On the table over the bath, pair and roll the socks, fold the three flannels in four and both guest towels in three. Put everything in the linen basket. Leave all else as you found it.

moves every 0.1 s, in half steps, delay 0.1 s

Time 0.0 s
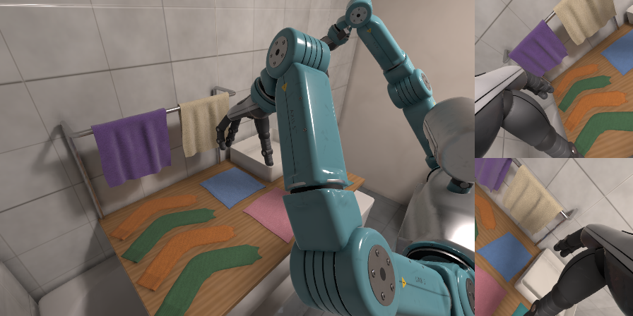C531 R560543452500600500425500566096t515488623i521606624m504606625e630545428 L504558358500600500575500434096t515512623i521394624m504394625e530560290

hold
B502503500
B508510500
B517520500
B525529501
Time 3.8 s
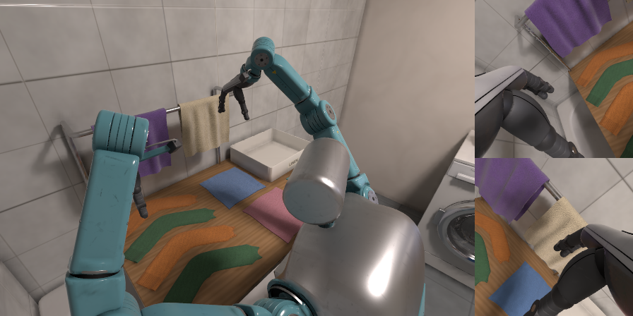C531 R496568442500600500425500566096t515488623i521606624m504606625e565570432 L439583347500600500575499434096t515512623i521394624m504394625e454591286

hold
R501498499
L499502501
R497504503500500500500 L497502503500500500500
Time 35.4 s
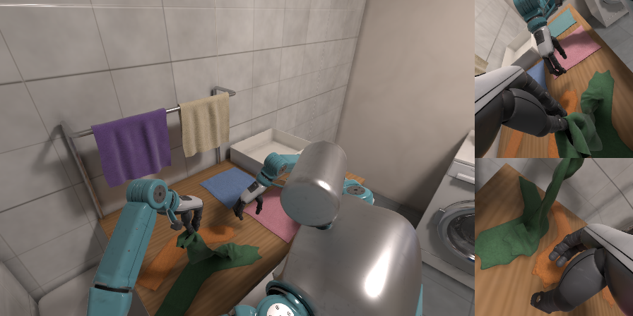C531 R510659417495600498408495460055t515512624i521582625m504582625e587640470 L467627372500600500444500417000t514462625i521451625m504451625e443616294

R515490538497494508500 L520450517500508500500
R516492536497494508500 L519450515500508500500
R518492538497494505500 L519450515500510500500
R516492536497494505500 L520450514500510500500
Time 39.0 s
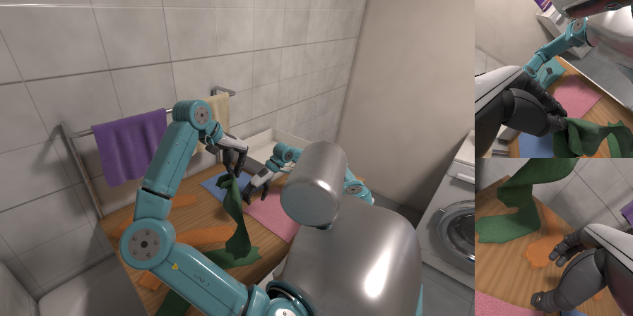C531 R516656432485599492413483453055t515512624i521582625m504582625e606641469 L499593388500600500418500442000t514462625i521451625m504451625e455592328

L512534505
L501540501500502500500e486518491
L494540500
L492540497
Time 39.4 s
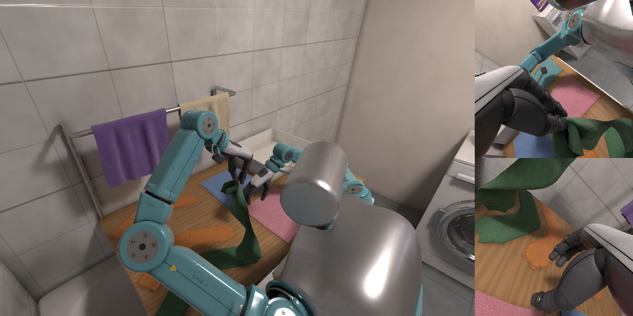C531 R516656432485599492413483453055t515512624i521582625m504582625e606641469 L500601388500600500418500443000t514462625i521451625m504451625e453596327

L486538496500498500500
L482536495
L478532493500496500500
L474530491
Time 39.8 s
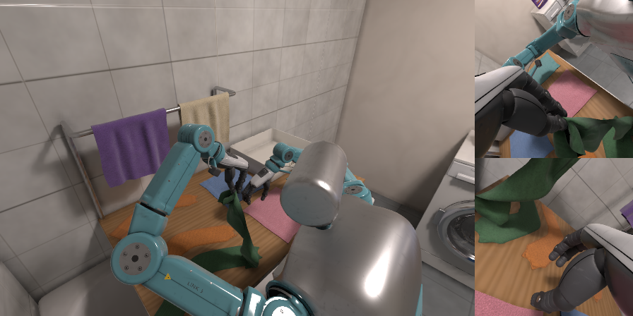C531 R516656432485599492413483453055t515512624i521582625m504582625e606641469 L496609387500600500419500442000t514462625i521451625m504451625e449601324

L474524491500498500500
L475520493500498500500
L480514496
L486508496
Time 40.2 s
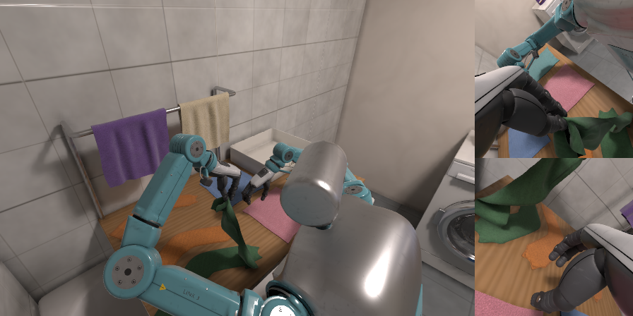C531 R516656432485599492413483453055t515512624i521582625m504582625e606641469 L491613386500600500420500441000t514462625i521451625m504451625e447605320

hold
L499502499
hold
L500500500
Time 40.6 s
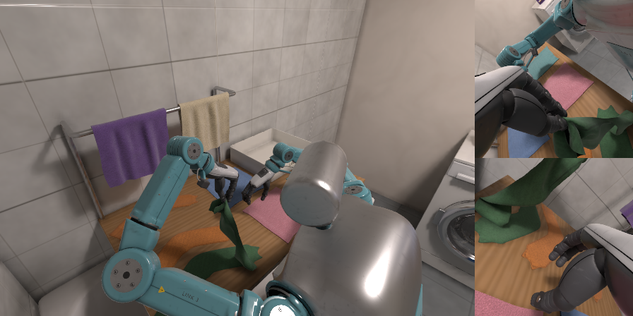C531 R516656432485599492413483453055t515512624i521582625m504582625e606641469 L490614385500600500420500441000t514462625i521451625m504451625e446606320

hold
hold
hold
hold
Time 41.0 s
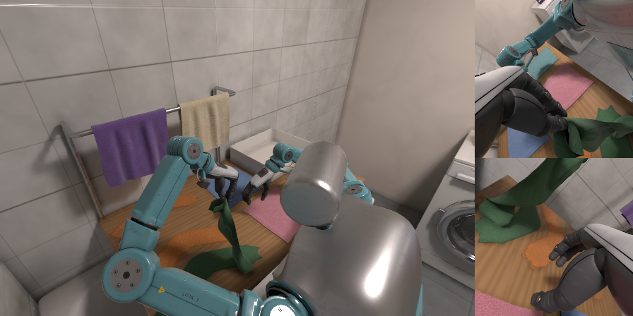C531 R516656432485599492413483453055t515512624i521582625m504582625e606641469 L490614385500600500420500441000t514462625i521451625m504451625e446606320

hold
hold
hold
hold
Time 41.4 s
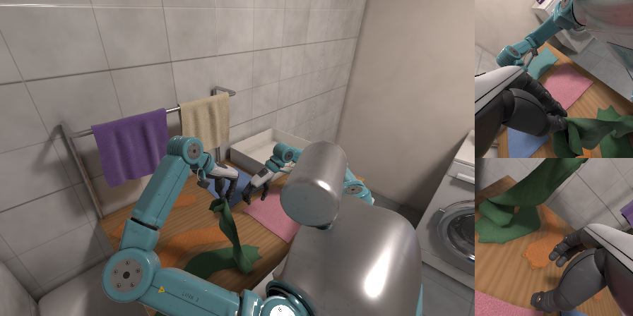C531 R516656432485599492413483453055t515512624i521582625m504582625e606641469 L490614385500600500420500441000t514462625i521451625m504451625e446606320

hold
hold
hold
L499490501
L499480501
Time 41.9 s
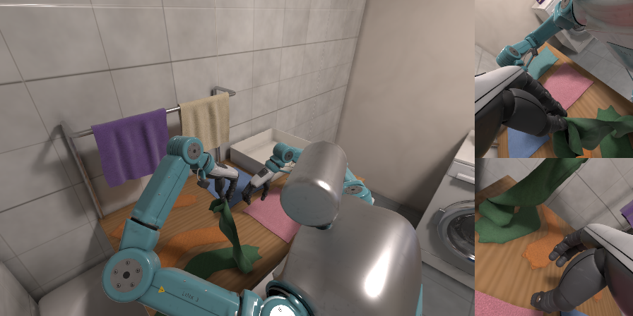C531 R516656432485599492413483453055t515512624i521582625m504582625e606641469 L490614385500600500420500441000t514462625i521451625m504451625e447606320

L499470501500502500500e508478506
L500464503500504500500e512474508
L500460503500504500500
L501456504500504500500
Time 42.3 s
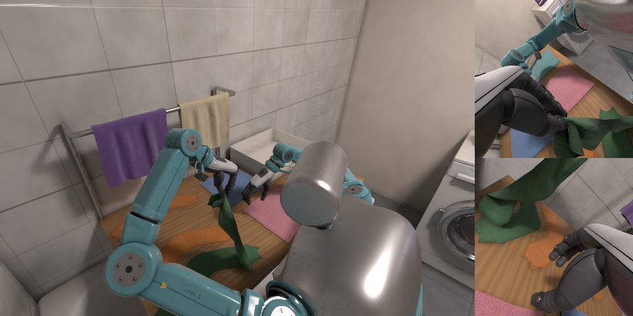C531 R516656432485599492413483453055t515512624i521582625m504582625e606641469 L490607386500600500418500442000t514462625i521451625m504451625e449601322

L503456503500504500500
L503456503500506500500
L503456503500506500500
L504456504500506500500
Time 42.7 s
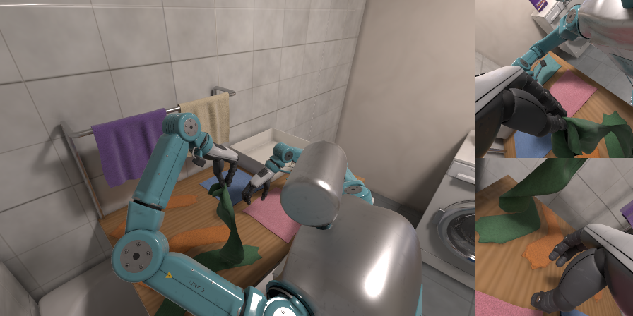C531 R516656432485599492413483453055t515512624i521582625m504582625e606641469 L490597387500600500416500445000t514462625i521451625m504451625e453595326

L509458508500506500500
L512460511500508500500
L518462514501510501500
L522466515501510501500
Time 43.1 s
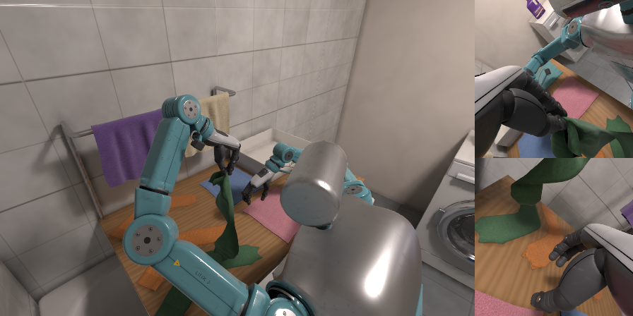C531 R516656432485599492413483453055t515512624i521582625m504582625e606641469 L492588388500600500413501450000t514462625i521451625m504451625e458590332

L526476520499512501500
L530486524500512500500e531480531
L534496529500512500500e528486528
L534500529500510500500
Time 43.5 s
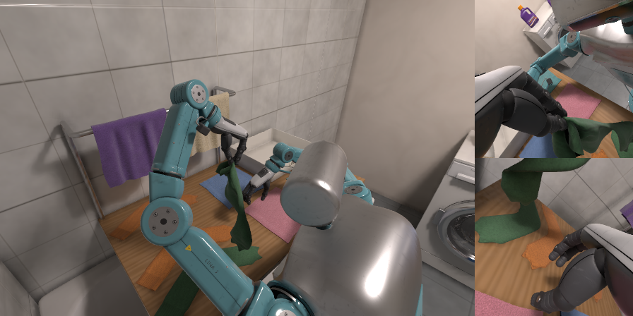C531 R516656432485599492413483453055t515512624i521582625m504582625e606641469 L498584393500600500409500458000t514462625i521451625m504451625e465586339

L531500526500510500500
L526500523500508500500
L519500515
L512500511500502500500
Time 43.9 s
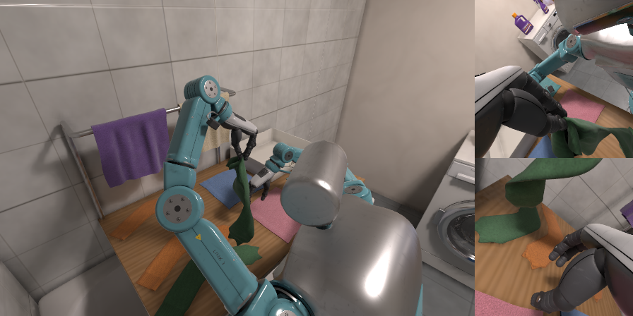C531 R516656432485599492413483453055t515512624i521582625m504582625e606641469 L505584398500600500407500464000t514462625i521451625m504451625e470585344

L508500506
L503500503
hold
hold
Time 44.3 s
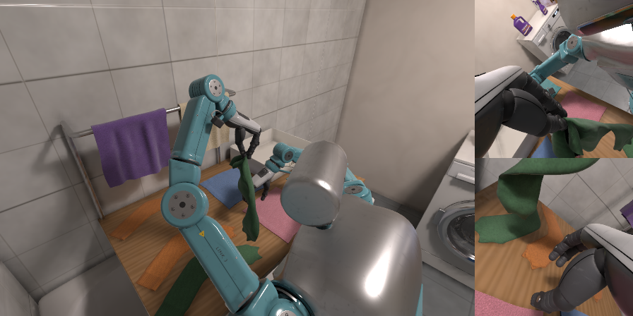C531 R516656432485599492413483453055t515512624i521582625m504582625e606641469 L506584399500600500407500464000t514462625i521451625m504451625e471585345

hold
hold
hold
L500500500500502500500
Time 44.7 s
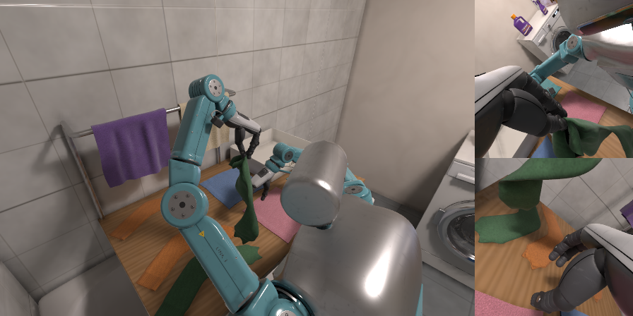C531 R516656432485599492413483453055t515512624i521582625m504582625e606641469 L506584399500600500407500464000t514462625i521451625m504451625e471585345

hold
hold
hold
hold
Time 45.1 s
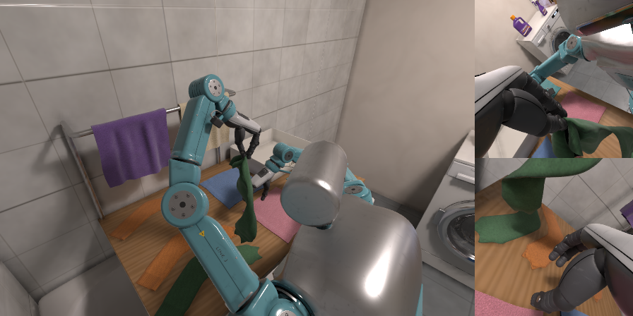C531 R516656432485599492413483453055t515512624i521582625m504582625e606641469 L506584399500600500406500465000t514462625i521451625m504451625e471585345

hold
hold
hold
hold
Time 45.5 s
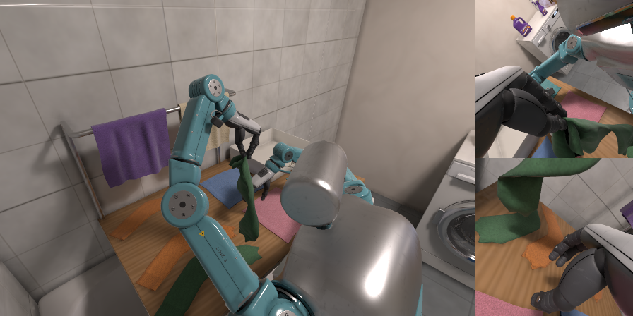C531 R516656432485599492413483453055t515512624i521582625m504582625e606641469 L506584399500600500406500465000t514462625i521451625m504451625e471585345

hold
hold
hold
hold
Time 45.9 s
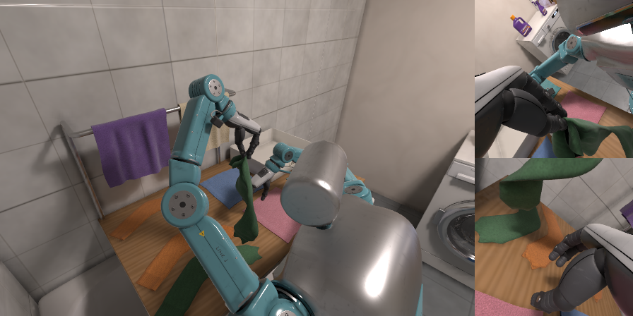C531 R516656432485599492413483453055t515512624i521582625m504582625e606641469 L506584399500600500406500465000t514462625i521451625m504451625e471585345

hold
hold
L506500500
L514500501500502500500
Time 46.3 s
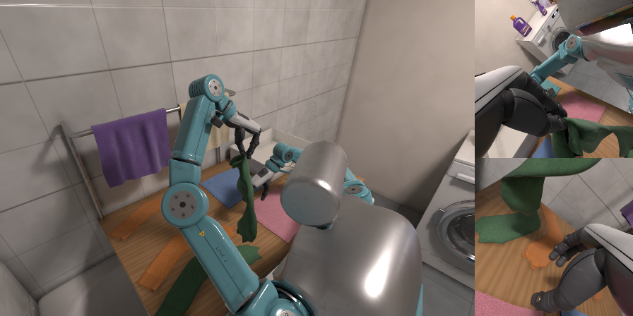C531 R516656432485599492413483453055t515512624i521582625m504582625e606641469 L506584399500600500406500465000t514462625i521451625m504451625e471585345

L524500500500504500500
L530500500500506500500
L534502502500508500500
L534504502500508500500
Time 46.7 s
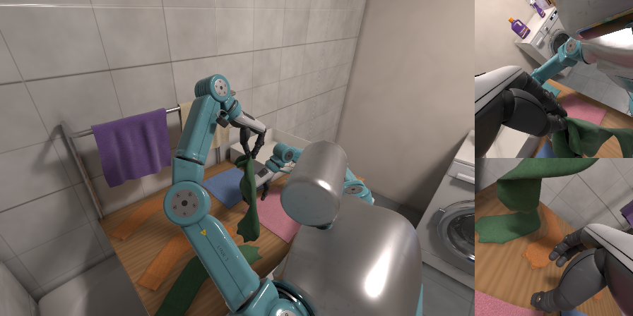C531 R516656432485599492413483453055t515512624i521582625m504582625e606641469 L511584399500600500405500468000t514462625i521451625m504451625e473584347

L534504502500506500500
L534506502501506499500
L534506499501508499500
L534506499500508500500e510496505
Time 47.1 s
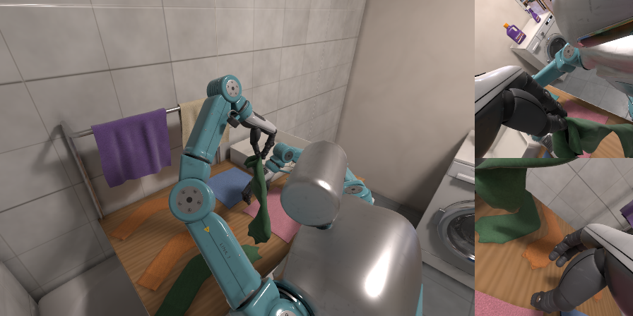C531 R516656432485599492413483453055t515512624i521582625m504582625e606641469 L519585400500600501404500473000t514462625i521451625m504451625e475585349

L534508499500508500500
L531510499500508500500
L530512500499508499500e508496503
L528516499499508499500e504492496
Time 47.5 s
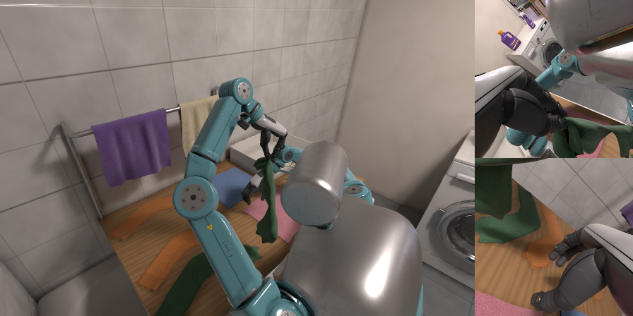C531 R516656432485599492413483453055t515512624i521582625m504582625e606641469 L526587399500600500402500479000t514462625i521451625m504451625e477584350

L524522497500508500500
L519526497500508500500
L510532499
L503534500
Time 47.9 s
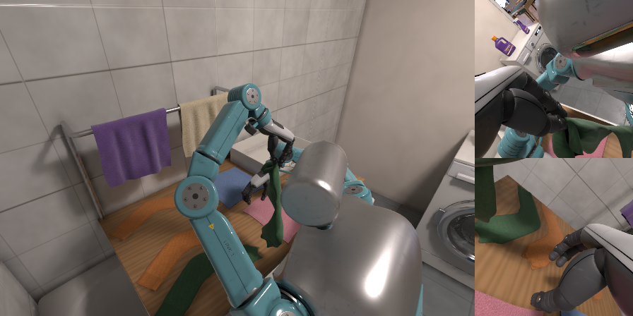C531 R516656432485599492413483453055t515512624i521582625m504582625e606641469 L531592399500600500401500485000t514462625i521451625m504451625e475586351

L497534497
L495530497
L486522494
L477514489
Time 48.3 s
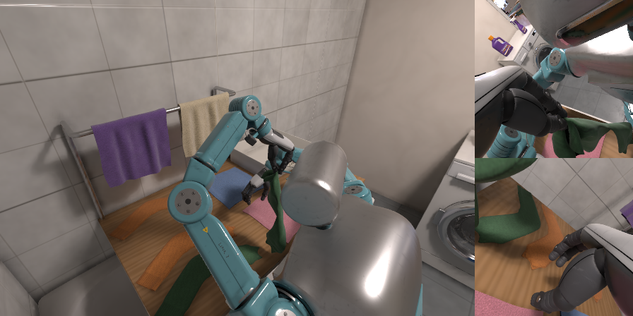C531 R516656432485599492413483453055t515512624i521582625m504582625e606641469 L530599398500600500401500485000t514462625i521451625m504451625e471590350

L470508484
L468504485
L470504487e481502479
L470504487
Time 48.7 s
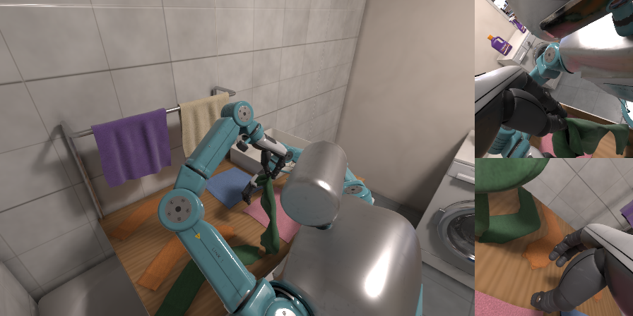C531 R516656432485599492413483453055t515512624i521582625m504582625e606641469 L524600396500600500401500485000t514462625i521451625m504451625e466592346

L468502485
L467504487
L468504488
L468506488
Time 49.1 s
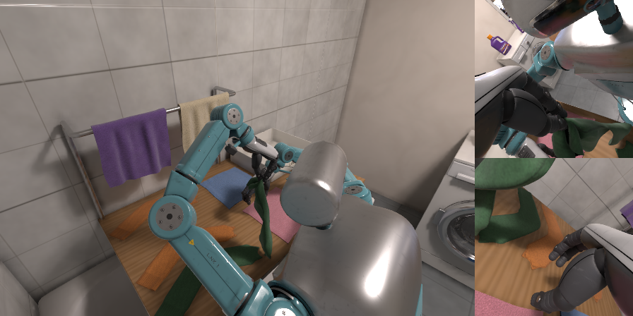C531 R516656432485599492413483453055t515512624i521582625m504582625e606641469 L517601393500600500401500485000t513462625i521451625m504451625e462594343

L468506488500498500500
L468506491
L468506491500498500500
L468508491499498501500
